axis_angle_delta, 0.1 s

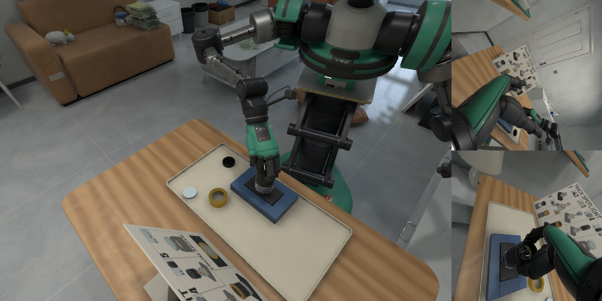R 545 -102 135, 0 1 -100, 77 64 0, 48, tips 14 15 124, 24 78 125, 6 78 125, -10 40 61, -20 39 55. L 495 239 334, 12 -98 17, -95 -6 32, 96, tips 15 12 123, 21 -106 124, 4 -106 125, -13 -107 122, -28 -104 102. Base. Camera 991 11 667, -62 -33 -71, -44 90 -3

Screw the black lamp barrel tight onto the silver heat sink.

right position: 0.0 0.0 -0.2; rotation: -0.03 0.01 -1.00 7.8; gripper: 3.4; thumb: 0.4 2.9 -0.6; index: -0.2 -1.5 -0.2; middle: 0.0 -1.4 -0.3; ring: 0.0 0.1 -0.3; little: 0.0 0.0 -0.2
left position: 0.1 0.0 0.0
base: 0.0 0.0 0.0
